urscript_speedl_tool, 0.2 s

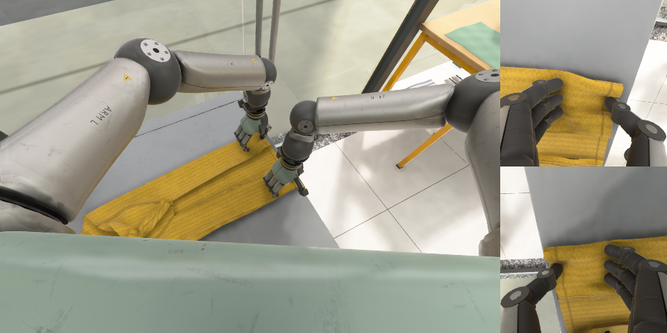R 109 692 301, -3 100 -1, -88 -3 -47, 57, tips 0 -38 145, 23 37 147, 0 36 147, -23 36 147. L 12 693 478, -3 100 1, 88 2 48, 58, tips 0 39 145, 23 -36 147, 0 -37 147, -23 -37 146. Base. Head 3 62. Camera 714, 0 88 47, 100 0 0

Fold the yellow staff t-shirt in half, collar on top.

speedl(in_tool([-0.001, 0.010, -0.003, 0.00, 0.00, 0.00]), a=5) # right
rq_move(161) # right
set_thumb([0.000, 0.035, -0.005]) # right
set_index([0.000, -0.011, -0.005]) # right
set_middle([0.000, -0.011, -0.005]) # right
set_ring([0.000, -0.016, -0.005]) # right
speedl(in_tool([-0.001, -0.008, 0.000, 0.00, 0.00, 0.00]), a=5) # left
rq_move(160) # left
set_thumb([0.000, -0.035, -0.005]) # left
set_index([0.000, 0.021, 0.000]) # left
set_middle([0.000, 0.011, 0.000]) # left
set_ring([0.000, 0.016, 0.000]) # left
set_base([0.000, 0.000, 0.00])
set_head([0.00, 0.00])
